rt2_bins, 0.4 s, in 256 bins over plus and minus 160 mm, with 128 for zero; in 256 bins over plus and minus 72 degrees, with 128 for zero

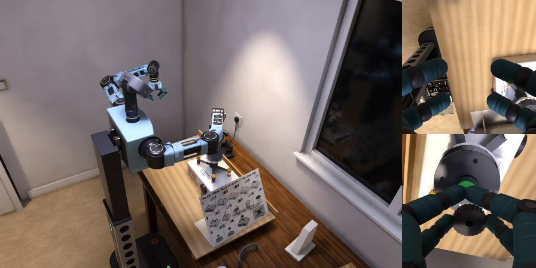R 544 -23 399, -1 0 -100, -95 -32 1, 0, tips 19 -10 126, 19 4 124, -19 24 130, -19 -23 131. L 332 376 567, 1 0 -100, 99 -14 1, 35, tips 19 25 110, 19 -25 110, -19 -25 110, -19 25 110. Base. Camera -323 -1265 1607, 42 68 -60, 86 -51 3

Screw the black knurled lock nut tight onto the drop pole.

0 128 128 128 128 128 128 255 128 127 129 128 130 129 128 130 129 128 126 129 128 128 128 128 128 128 175 128 128 128 128 128 128 128 128 128 128 128 128 128 128 128
